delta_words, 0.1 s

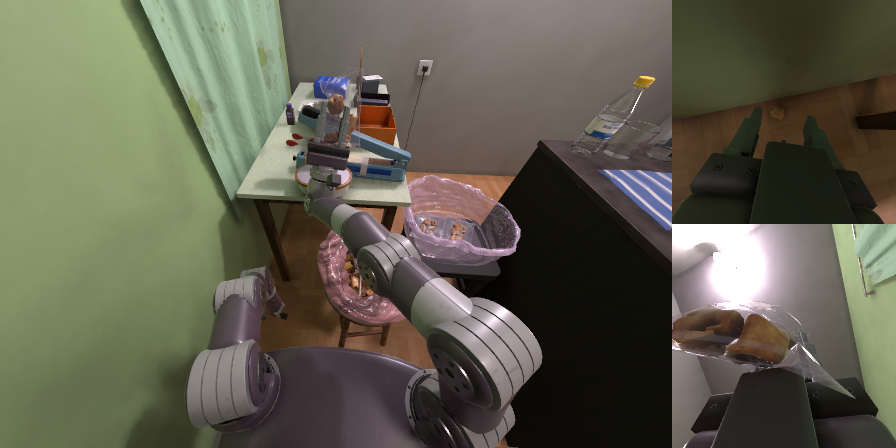R -1 198 511, 20 -92 35, -98 -22 -2, 39. L -365 1058 407, -55 79 27, 45 1 89, 60. Base. Head 5 48. Camera 1236, 0 74 67, 100 0 0

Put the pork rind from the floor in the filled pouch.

R down 20 close 1 L down 20
